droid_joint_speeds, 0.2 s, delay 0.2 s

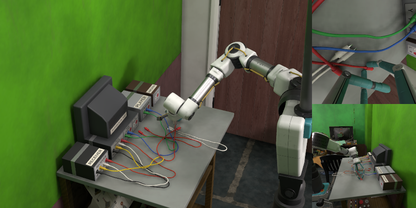R joints 97 38 -122 104 61 -91 146, 632 -329 8, 19 -59 -79, 24 -75 62, 40, tips 0 53 154, 11 7 199, -11 7 199. Torso joints 292. Base. Camera -83 1517 1454, 34 -76 -56, -92 -40 -1

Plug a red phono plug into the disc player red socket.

[0.00, 0.00, 0.00, 0.00, 0.00, 0.00, 0.00, 0.88, 0.000, 0.000, 0.000, -0.029, -0.020, -0.003, 0.036, -0.019, -0.005, 0.000, 0.000, 0.000, 0.00]
